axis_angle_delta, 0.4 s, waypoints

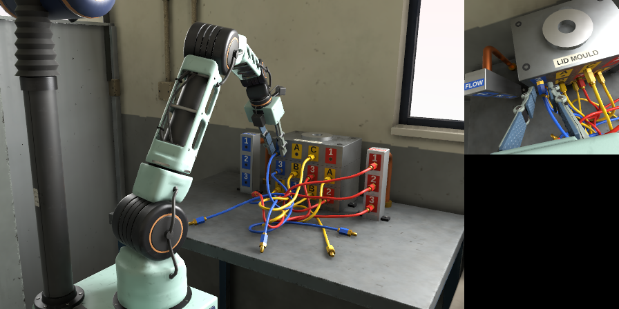R 677 89 182, 53 0 -85, 0 -100 0, 29. Base. Camera -515 -555 474, 80 55 -23, 56 -83 0

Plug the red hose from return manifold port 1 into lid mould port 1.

position: -0.2 -0.1 0.5; rotation: 0.18 0.87 0.46 1.0; gripper: 3.0
base: 0.0 0.1 0.0
